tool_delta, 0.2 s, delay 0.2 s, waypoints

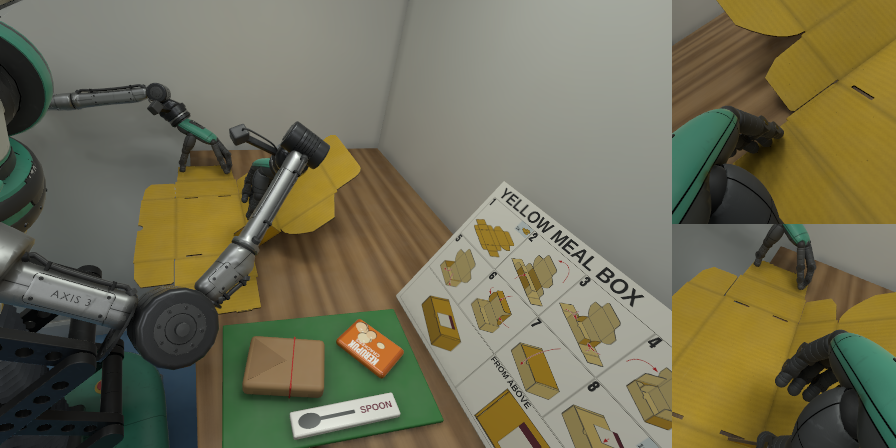R -121 439 649, -32 94 -11, -27 2 96, 42, tips 15 18 125, 21 75 125, 4 75 125, -12 76 122, -28 78 110. L -298 533 944, 8 97 -24, -99 6 -9, 96, tips 15 13 122, 21 -106 124, 4 -106 125, -12 -107 121, -28 -104 102. Base. Camera 1350, 8 58 81, 99 -13 0

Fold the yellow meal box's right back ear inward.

R496503503500500500501t500500499i500500500m500499499r500500500l500501500 L495503515501502499492t497494500m497505501r500500500 B500500500
